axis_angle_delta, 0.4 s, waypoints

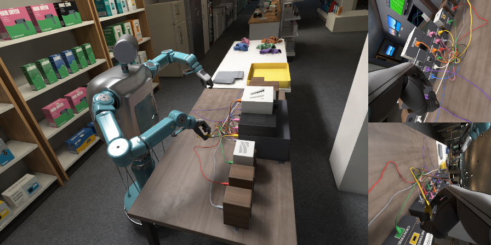R 555 -115 185, 63 0 -78, 0 100 0, 6, tips 19 32 107, 18 61 109, 7 45 63. L 426 377 229, 13 25 -96, -89 46 0, 9, tips 18 -30 107, 18 -63 108, 7 -44 74. Base. Camera 801 -971 830, -34 78 -52, 94 33 -12

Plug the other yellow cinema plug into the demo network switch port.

right position: 5.2 0.8 -3.2; rotation: 0.02 0.12 0.99 0.8; gripper: 0.0; thumb: 0.2 2.5 -1.9; index: 0.6 -2.5 -2.0; middle: 0.0 0.0 0.0
left position: 0.0 0.0 0.0; gripper: 0.9; thumb: 0.0 0.0 0.0; index: -0.1 0.0 0.0; middle: 0.0 0.0 -0.1
base: 0.0 0.0 0.0
